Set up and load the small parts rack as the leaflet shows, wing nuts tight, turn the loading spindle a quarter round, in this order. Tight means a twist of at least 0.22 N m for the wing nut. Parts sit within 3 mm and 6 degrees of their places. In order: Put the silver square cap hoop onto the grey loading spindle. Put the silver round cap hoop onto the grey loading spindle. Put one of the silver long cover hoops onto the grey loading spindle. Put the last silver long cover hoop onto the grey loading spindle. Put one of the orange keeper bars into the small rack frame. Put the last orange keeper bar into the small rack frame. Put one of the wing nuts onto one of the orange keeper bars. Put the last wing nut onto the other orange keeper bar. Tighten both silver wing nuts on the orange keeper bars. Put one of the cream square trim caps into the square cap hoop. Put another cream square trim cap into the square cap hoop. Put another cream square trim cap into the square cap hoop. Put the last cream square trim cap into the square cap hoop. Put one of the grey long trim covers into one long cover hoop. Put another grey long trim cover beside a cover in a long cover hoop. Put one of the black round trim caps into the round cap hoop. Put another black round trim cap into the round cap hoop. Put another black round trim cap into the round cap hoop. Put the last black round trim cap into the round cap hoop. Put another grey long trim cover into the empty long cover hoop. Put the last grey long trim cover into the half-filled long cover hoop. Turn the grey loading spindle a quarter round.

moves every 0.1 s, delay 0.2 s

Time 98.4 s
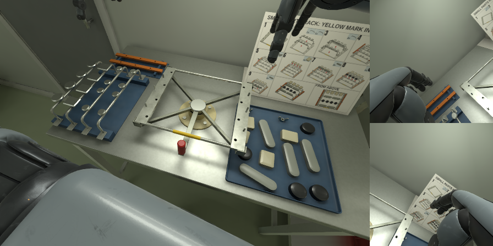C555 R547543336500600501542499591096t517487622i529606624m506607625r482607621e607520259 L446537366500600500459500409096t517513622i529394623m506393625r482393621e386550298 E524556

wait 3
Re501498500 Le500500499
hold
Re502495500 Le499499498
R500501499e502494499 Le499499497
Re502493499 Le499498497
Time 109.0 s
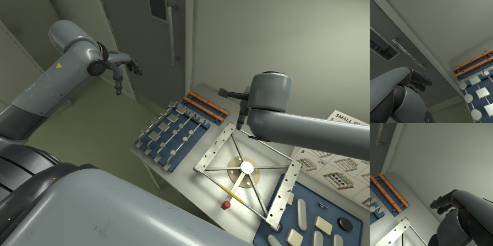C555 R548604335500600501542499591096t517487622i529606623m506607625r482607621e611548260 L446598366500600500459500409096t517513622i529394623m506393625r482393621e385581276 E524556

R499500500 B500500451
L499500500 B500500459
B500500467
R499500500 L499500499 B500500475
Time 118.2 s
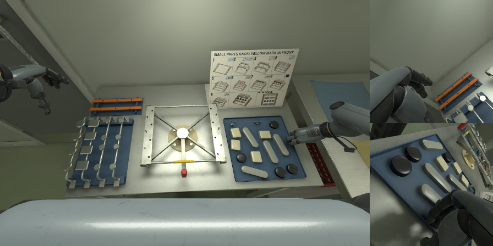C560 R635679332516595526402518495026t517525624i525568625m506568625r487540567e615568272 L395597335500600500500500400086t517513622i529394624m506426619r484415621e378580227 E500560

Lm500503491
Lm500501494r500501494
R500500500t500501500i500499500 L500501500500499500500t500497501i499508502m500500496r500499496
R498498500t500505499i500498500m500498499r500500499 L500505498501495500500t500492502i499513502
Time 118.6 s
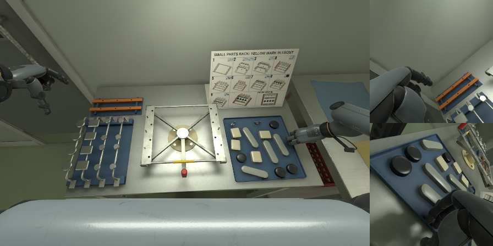C560 R635679332516595526402518495026t517525624i525568625m506568625r487540567e615568272 L395597335500600500500500400071t517513622i529395624m506456579r487460571e378580227 E500560

R497495500t500509498i500496500m500496499r500500497 L500511497502489500500t500489502i499516501r500499498
R498492500t501513497i500494499m500494498 L499521494503479501500t500490501i499511500
R498488500t501509498r500500497 L498529492503471501500t500488500i499510500
R492479503498502501500t500494501i500502500m500501501r500500502 L499533491504467501500t500490500i499511500
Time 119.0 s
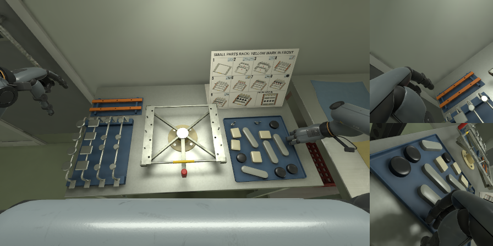C560 R634678332517595526402518495021t517529623i525566624m506566624r487540566e616567271 L395599334500600501508501400058t517506624i528407625m506456575r487459567e379581225 E500560

R483471507496505502500i500503501r500500503 L499535491504466502500t500490500i499511500
R469466512493510504500t499491502 L498536492504465503500t500489500i499511500
R458464516490514506500e503472504 L498536492504465503500t500491500i499512500
R452464518489516508500m500501500 L499536492503465504500t500492500i499511500
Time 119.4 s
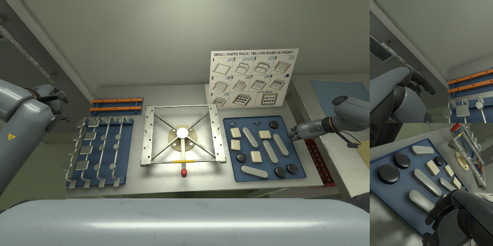C560 R630670333516596523401517498017t517531623i525565624m506565624r487540565e619559269 L394613331497600506552507415038t517493624i526421625m506456575r487460567e385589221 E500560

R451464519489516509500 L499536492502466504500t500492500i500507500
R451464518490516509500 L499536493501466504500t500491500i500504500
R452464519490517510500 L499536492501465505500t500490500e526525524
R452464518491517511500 L499536492500465505500t500495499i499507498m500500499e528523527
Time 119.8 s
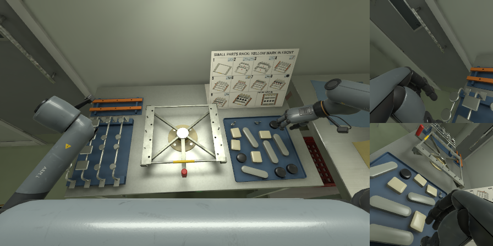C560 R611654340509599505402508519022t517527623i525566625m506566624r487540567e620549270 L393628327488599507587514452022t517483624i525433625m506456575r487460567e394600226 E500560

R451464518492517511500 L499536493500465505500i500500499e531521528
R453465517493516511500 L499535494499466504500t500498499i500501499e537521527
R456468515493515511500 L498533494499469504500i500496501e547521525
R467476511495511509500 L499526495499477503500m500500501e543516519
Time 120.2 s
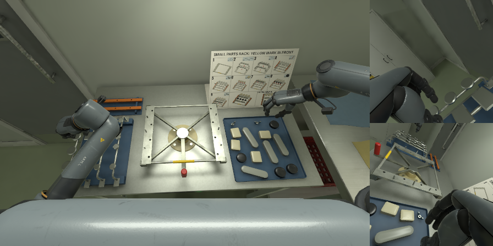C560 R589639347494600492409498542022t517527624i525566625m506566624r487540567e619543272 L392643323479598500598521502011t517475623i525438624m506456575r487460567e406610236 E500560

R479484507497507506500 L501518496499486502500t500499501e529509513
R490492503499504503500 L500509498499493501500e515504507
R497497501
L499500499
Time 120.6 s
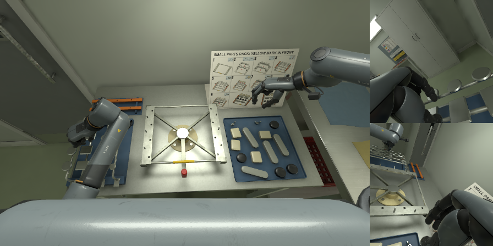C560 R574628352479597487419490557022t517527624i525566625m506566624r487540567e619540272 L392655321476597491590526535011t517473623i525435625m506456575r487460567e422616244 E500560

hold
L500501500
L499504500
L498508500e506501499
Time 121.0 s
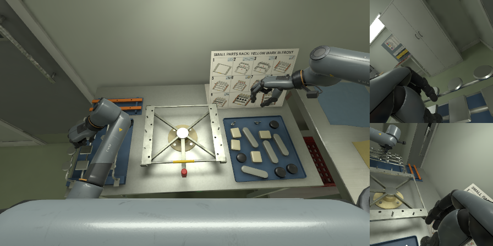C560 R573627352478597487420490558022t517527624i525566625m506566624r487540567e619540273 L392655321476597490589526537011t517473624i525435625m506456575r487460567e424617245 E500560

L499512500e511502499
L500515500e510502499
L500515500
L500516500
